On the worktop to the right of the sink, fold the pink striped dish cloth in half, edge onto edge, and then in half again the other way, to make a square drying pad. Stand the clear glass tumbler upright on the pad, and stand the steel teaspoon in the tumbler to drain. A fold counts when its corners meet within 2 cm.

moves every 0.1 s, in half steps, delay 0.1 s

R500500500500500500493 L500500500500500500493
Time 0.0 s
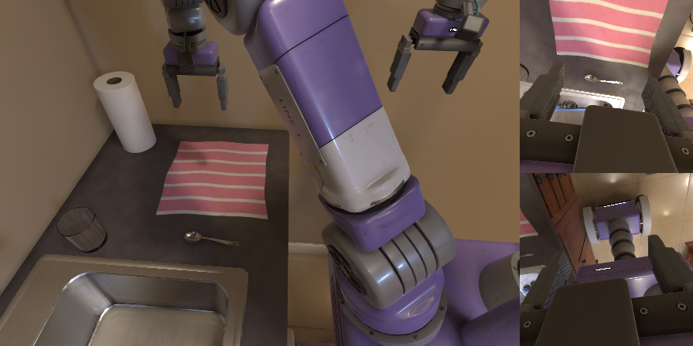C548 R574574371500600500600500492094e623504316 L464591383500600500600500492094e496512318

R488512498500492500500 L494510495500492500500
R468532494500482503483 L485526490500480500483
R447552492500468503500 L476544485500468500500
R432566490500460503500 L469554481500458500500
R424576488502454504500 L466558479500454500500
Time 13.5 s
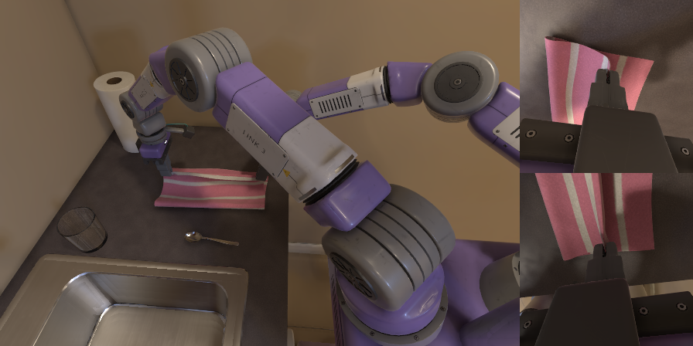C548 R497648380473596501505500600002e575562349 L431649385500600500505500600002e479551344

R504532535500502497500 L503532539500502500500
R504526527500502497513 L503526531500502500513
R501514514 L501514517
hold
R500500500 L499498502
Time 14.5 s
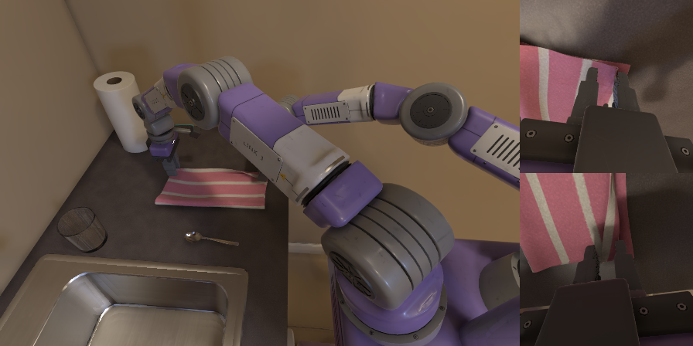C548 R498656388476597501506500600029e572574349 L432657394500600500506500600029e479562349

hold
hold
hold
L500498500
R500486500 L500488500
R503462500 L498470499
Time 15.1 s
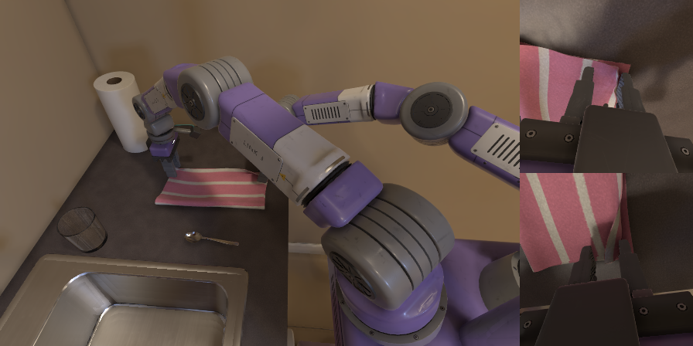C548 R498656388476597501506500600030e572574349 L432657394500600500506500600030e479562349

R516444500501504498500 L498462496500506500500
R538438498500510497500 L499470492501514498500
R565442495497518495500 L498482490501526498500
R589454491495524493500 L496490492501538498500
R601464492495528493500 L496496492501546498500
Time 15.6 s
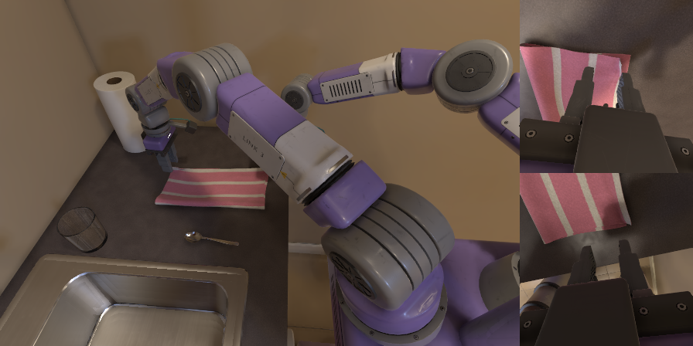C548 R508641387478598503516501599030e579558351 L431649393500600501521499598030e479556347

R606466490495530493500e572424501 L495498490501550498500
R606466490495530490500 L495498490501550498500
R604466489495528490500 L495498488501550498500
R603466490495528493503 L495500488501550498500
R606466490495530493500 L495500488501548498500
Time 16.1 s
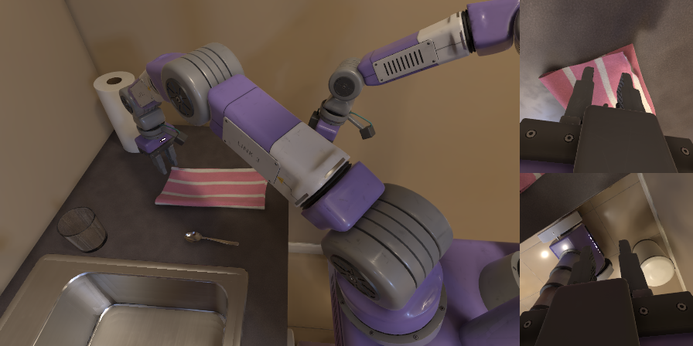C548 R537632385486599504542502591030e598536350 L430649390502600501562498578030e476555343

R606466490495530490500 L496500489503548497500
R603466490495528490500 L495500488501550498500
R603466490494528492500 L493502489501550498500
R604466491494528492500 L495502488501550498500
R606466490495528493500 L495500488501548498500
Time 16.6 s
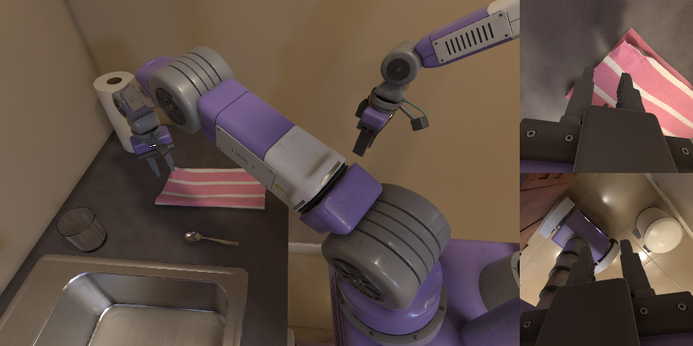C548 R565623382493600503565502576033e614522342 L428649386505600501591495542030e474556340

R603466490496528492500 L495500488501548498500
R590470490496526492500 L495500488503550497497
R569478493495520493500 L493500486501550498500
R542486497497512497500 L495500490501538498500
R520494498 L498500496500518500500
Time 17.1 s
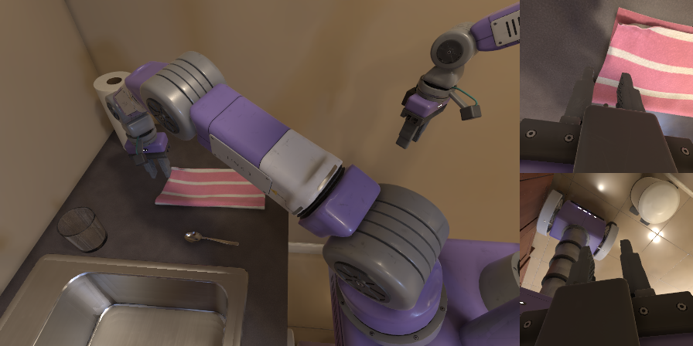C548 R588615380499600500581500559033e627514333 L427649383507600500600493498030e471556337

L500502500500504500500
L500500500
hold
L500500500
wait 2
L508512515500500503494
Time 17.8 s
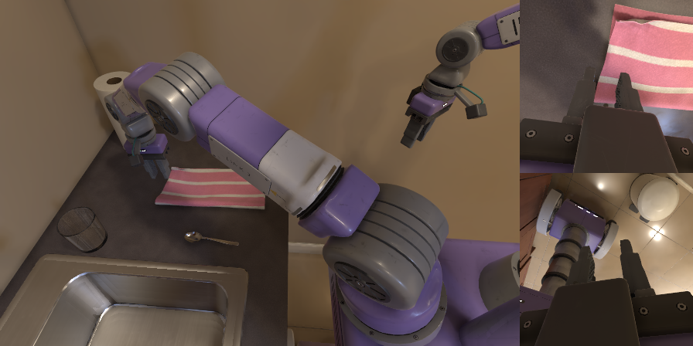C548 R590615380499600500581500558033e629513332 L427649383507600500600493494027e470556336

L515524531500498506486
L519532542501498508500
L516532545499498510485
L513528540499498507500
L507520532
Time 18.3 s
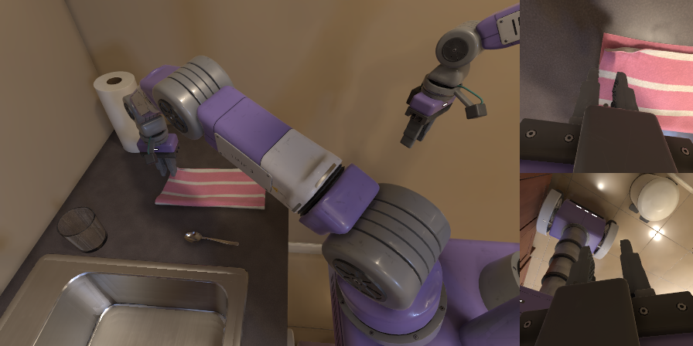C548 R590615380499600500581500558033e629513332 L430655391501600500600499495012e473561342

L504516527
L501516524
L502514520
L501510514
L500488506
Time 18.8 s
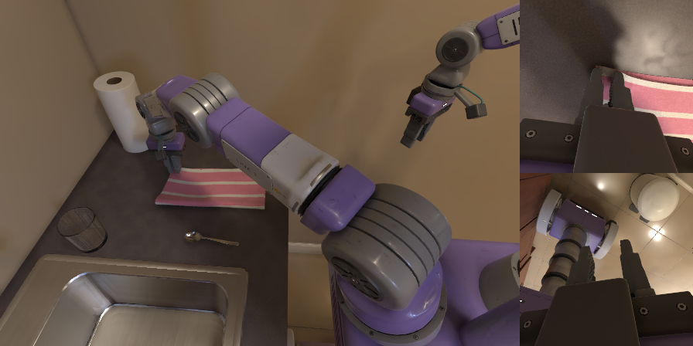C548 R590615380499600500581500558033e629513332 L432660398500600499600500495012e476570346

L500466497500500500505
L493456481501500498500
L488464461501502496512
L484474447501502493500
L482480440499502492505
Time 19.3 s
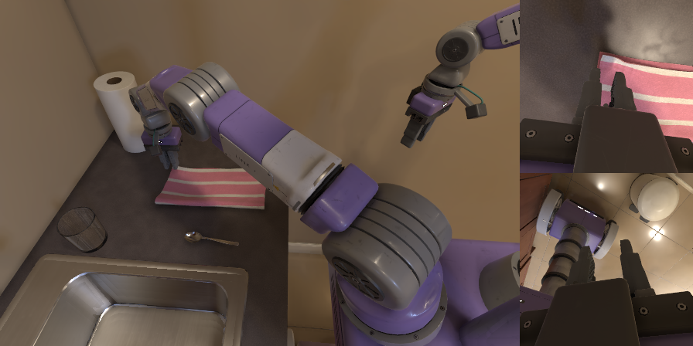C548 R590615380499600500581501558033e629513332 L430653395501600500600499495023e474563344

L484484447498502493500
L490488460500502494500
L495494478
hold
hold
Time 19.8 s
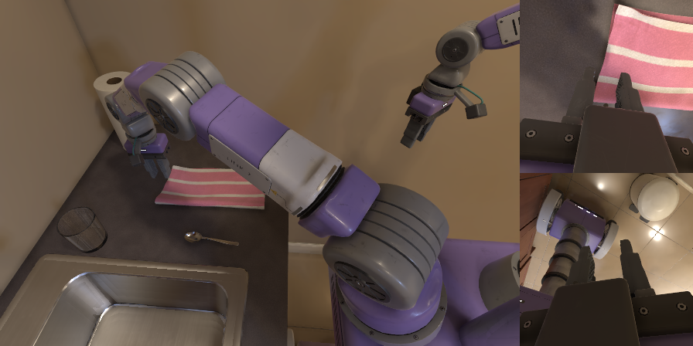C548 R590615380499600500581500558033e629513332 L427649383507600500600493493028e471556336

hold
L503518500
L507534498500498500497
L510542498
L506540500
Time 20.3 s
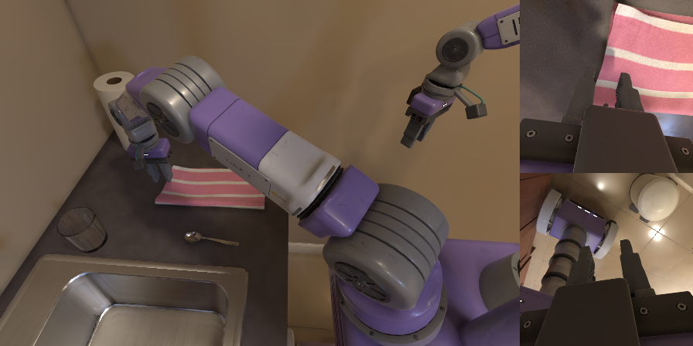C548 R590615380499600500581500558033e629513332 L428654383507600500600493494028e470558337

L503536500
L503530500500500500490
L504516501
L508506499500500500492
L511504499
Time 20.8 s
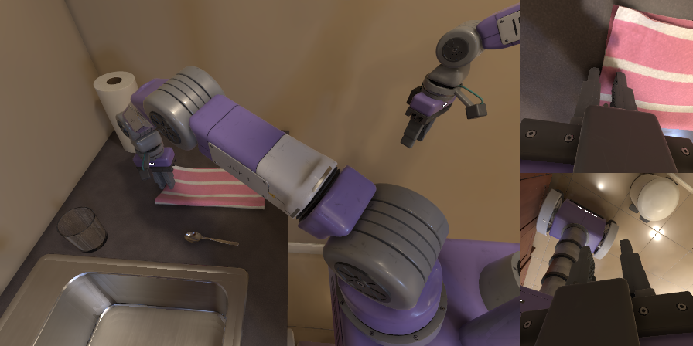C548 R590615379499600500581500558033e629513332 L429660383507600500600493494011e470562338

L511504499500500500495
L511504499500500500495
L511504499
L508504499
L506500500
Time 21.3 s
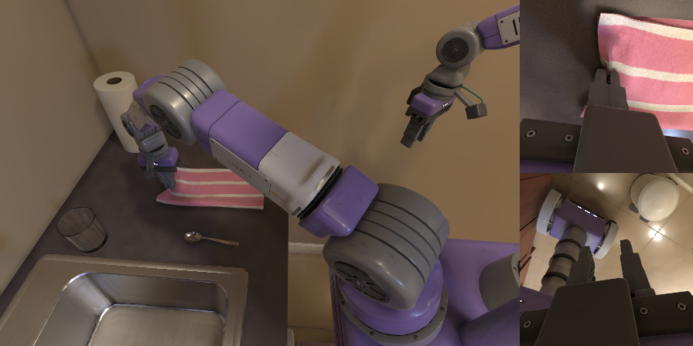C548 R590615379499600500581500558033e629513332 L432660382506600500600494494003e471560338

L514482499e499480492
L523462498
L524452497
L523456498
L513474500
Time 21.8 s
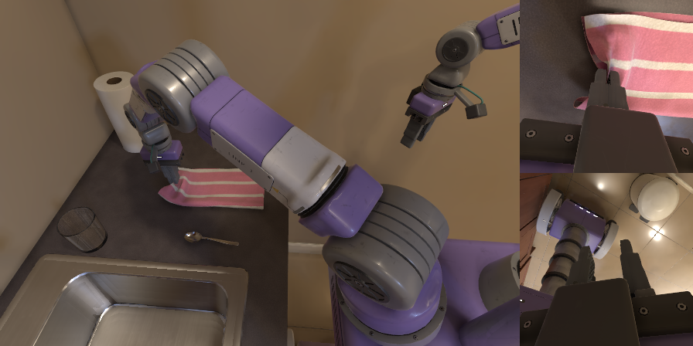C548 R590615379499600500581500558033e629513332 L436653382506600500600494494003e472552336

hold
hold
hold
hold
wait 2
L517482499499502507500
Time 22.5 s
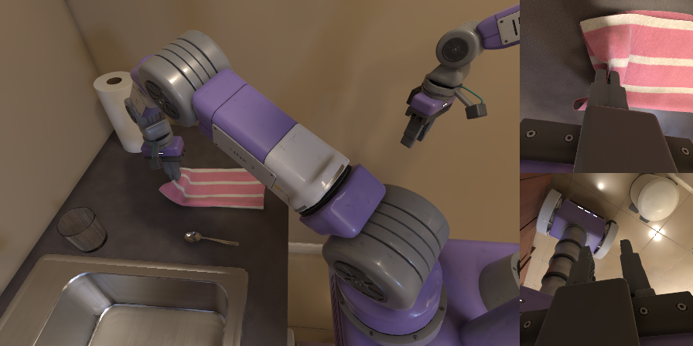C548 R590615380499600500581500558033e629513332 L437651382507600500600493494003e473549335

L535462496501502517500
L551446496502502528500
L560444494501502533500
L563446493503504537500
L565452492503504539500
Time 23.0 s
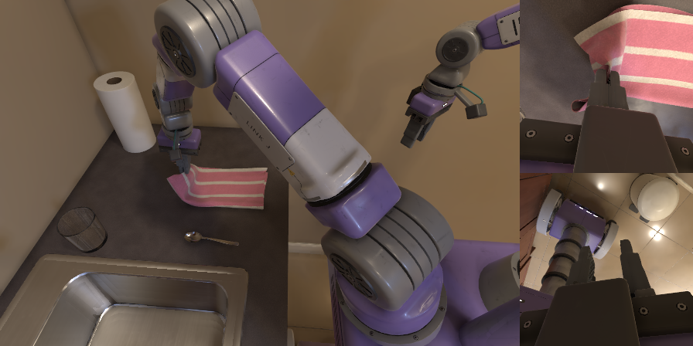C548 R590615379499600500581500558033e629513332 L447641381488599501599512493003e484532335

L566462493502502541500e592442512
L568470494502502541500e589458518
L566490496503502539500e601478536
L566514496503502537500
L565536498504502535500
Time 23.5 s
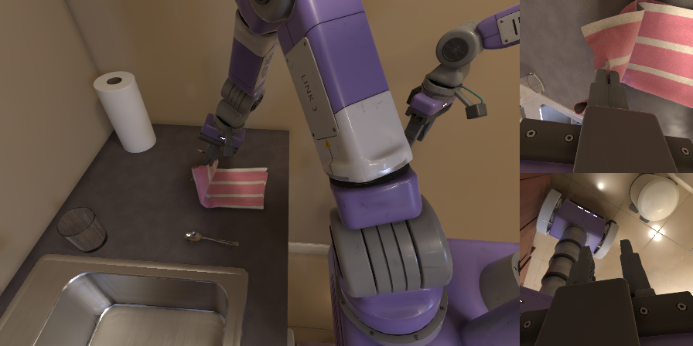C548 R590615379500600500581500558033e629513332 L465632379454588505588547491003e509518339

L559550498506502534500
L558558497506502534500e603572574
L558562497504502532500
L556558495505502525500
L555550494504502514500
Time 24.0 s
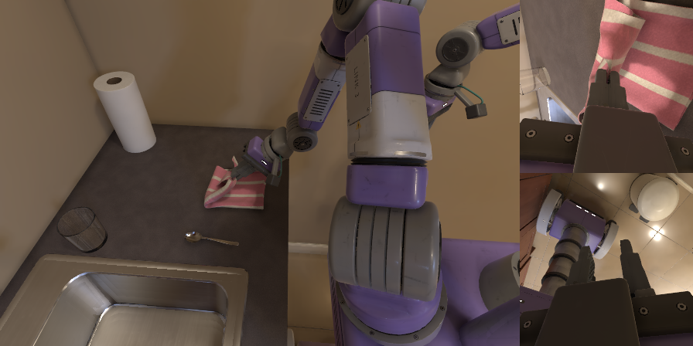C548 R590615380500600500581500558033e629513332 L481645378429569509569572490003e539533358

L549542495500500506500
L542536497
L531526497
L517512499
hold
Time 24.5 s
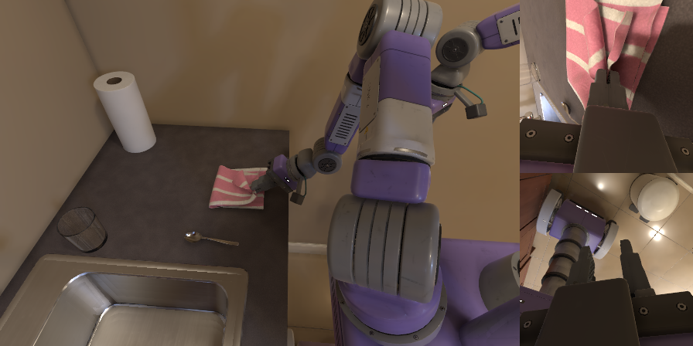C548 R590615380499600500581500558033e629513332 L493656377424564510563577491003e550545363

hold
hold
hold
hold
hold
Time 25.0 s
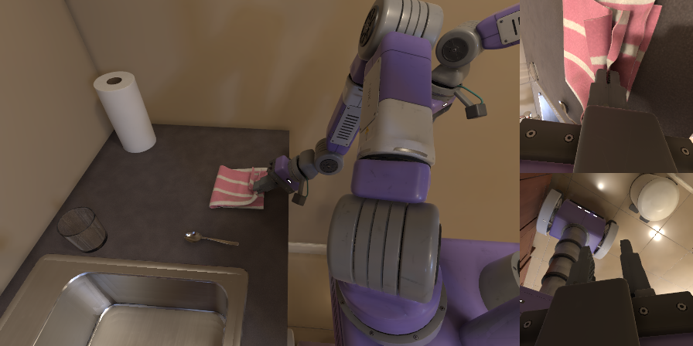C548 R590615380499600500581500558033e629513332 L494656377424564510564577491003e550545363

hold
hold
hold
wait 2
L512500505
L522500508500500500508
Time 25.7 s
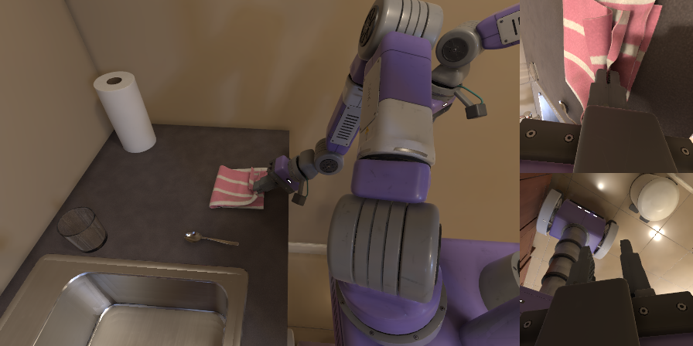C548 R590615380499600500581500558033e629513332 L494656377424564510564577491003e550545363

L516500506
L506500502
L500500500
hold
hold
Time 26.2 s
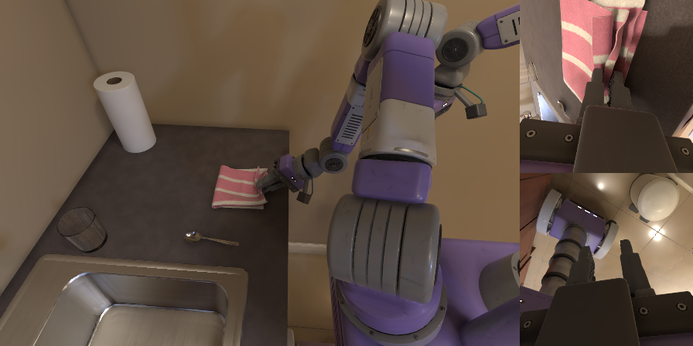C548 R590615380499600500581500558033e629513332 L497656378424564510564577491011e551545363

L500500500500500500511
hold
hold
hold
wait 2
L514480499
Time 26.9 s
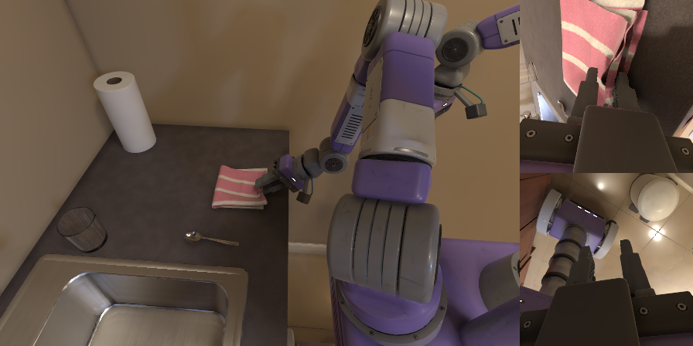C548 R590615380499600500581500558033e629513332 L497656378424564510564577491022e551545363

L528460495500500500503
L534454494
L529460496
L517476499
hold
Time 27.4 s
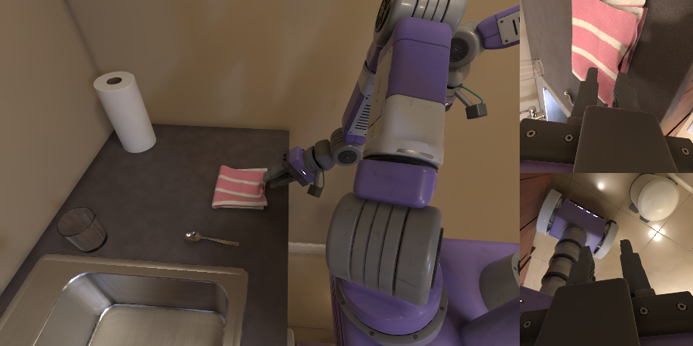C548 R590615379499600500581500558033e629513332 L503648377424564510564577491023e553536358

L498500499
hold
hold
hold
L496474502
L487448500503498500527
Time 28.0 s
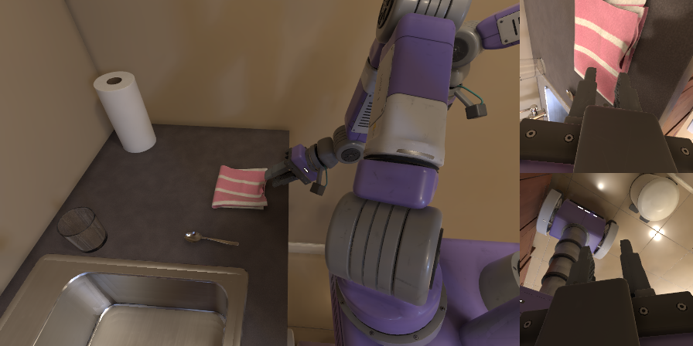C548 R590615380499600500581500558033e629513332 L503646377424564510564577491025e553535357

L462436492508494494500
L438442484515488489540
L414464477520480486540
L404488474523476483540
L400498470524476481532
